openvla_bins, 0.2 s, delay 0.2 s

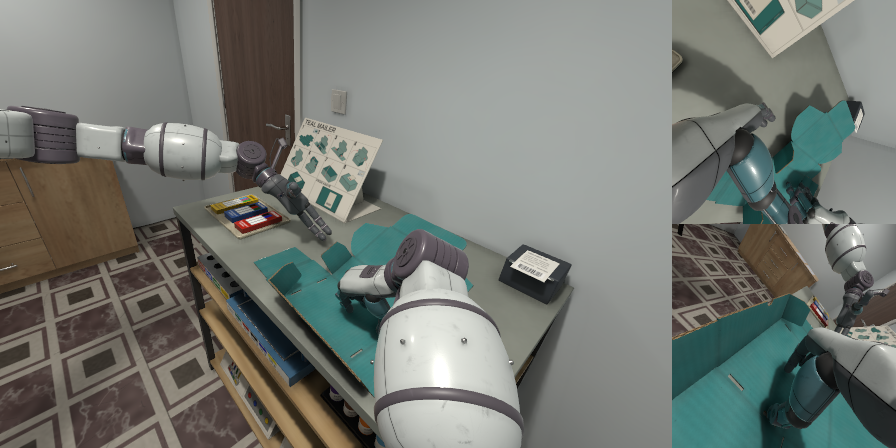R 60 196 661, 10 76 65, -76 -36 54, 41, tips 23 16 153, 21 100 154, 8 54 93. L -56 -24 827, 59 47 -66, -36 -58 -73, 119, tips 21 45 130, 30 -160 131, 6 -161 132. Base. Camera 509, 5 -87 -48

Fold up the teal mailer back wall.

128 128 128 128 128 128 56 128 128 128 128 128 128 128 128 128 141 139 115 128 128 127 255 128 128 128 128 128 128 128 128 128 128 128 128
